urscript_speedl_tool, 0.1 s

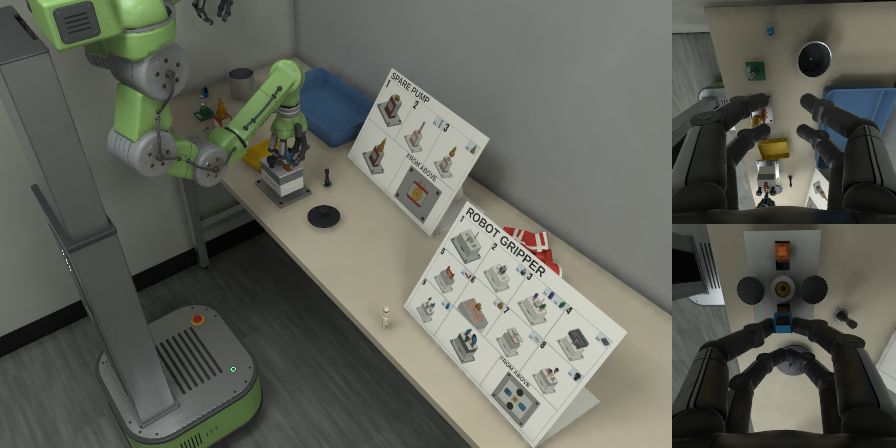R -130 986 1337, -3 100 1, 80 2 60, 11, tips 19 -14 145, 18 13 145, -18 6 146, -18 -3 146. L -384 804 1839, 0 100 0, 84 0 55, 31, tips 19 23 146, 18 -23 146, -18 -23 146, -18 22 146. Base. Camera 1124, 0 68 74, 100 1 0

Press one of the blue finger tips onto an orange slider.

speedl(in_tool([0.000, 0.001, -0.044, 0.00, 0.00, 0.00]), a=5) # right
rq_move(255) # right
set_thumb([0.000, 0.000, 0.000]) # right
set_index([0.000, 0.000, 0.000]) # right
set_middle([0.000, 0.000, 0.000]) # right
set_ring([0.000, 0.000, 0.000]) # right
speedl(in_tool([0.000, 0.000, 0.000, 0.00, 0.00, 0.00]), a=5) # left
rq_move(193) # left
set_thumb([0.000, 0.000, 0.000]) # left
set_index([0.000, 0.000, 0.000]) # left
set_middle([0.000, 0.000, 0.000]) # left
set_ring([0.000, 0.000, 0.000]) # left
set_base([0.000, 0.000, 0.00])
